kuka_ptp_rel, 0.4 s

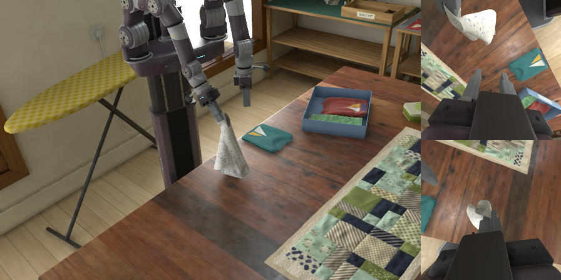R joints -22 16 60 84 0 -16 -25, 484 -13 342, 53 22 -82, 67 -71 24, 4. L joints -9 31 24 97 0 24 -111, 463 123 366, 7 -1 -100, -87 50 -6, 40. Torso joints 989. Base. Camera 1784 -618 1214, -76 32 -56, 44 89 -9

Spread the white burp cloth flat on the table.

R: PTP_REL {A1 1.06, A2 -0.81, A3 -5.78, A4 0.98, A5 3.92, A6 12.60, A7 -0.69}
R: GRIP(0.0)
L: PTP_REL {A1 1.25, A2 -6.75, A3 5.08, A4 8.79, A5 1.87, A6 -13.37, A7 10.21}
